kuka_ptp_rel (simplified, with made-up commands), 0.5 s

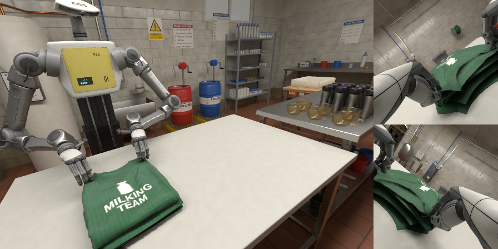R joints -8 32 -42 117 -36 -42 61, 489 -171 882, 47 8 -88, 87 16 47, 0, tips 18 47 132, 25 61 136, 6 58 134, -11 55 132. L joints 18 34 -74 112 -40 -66 86, 497 57 883, 46 -9 -88, -87 17 -47, 0, tips 18 -46 133, 25 -61 135, 6 -59 135, -11 -55 131. Torso joints 845. Base. Camera 1179 -151 1308, -76 54 -37, 60 80 -7

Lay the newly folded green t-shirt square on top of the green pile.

R: PTP_REL {A1 -5.74, A2 -3.46, A3 4.20, A4 -1.93, A5 -10.89, A6 8.96, A7 4.27}
L: PTP_REL {A1 -2.44, A2 0.29, A3 -0.22, A4 -1.56, A5 -9.06, A6 1.73, A7 4.59}
L: GRIP(0.5)
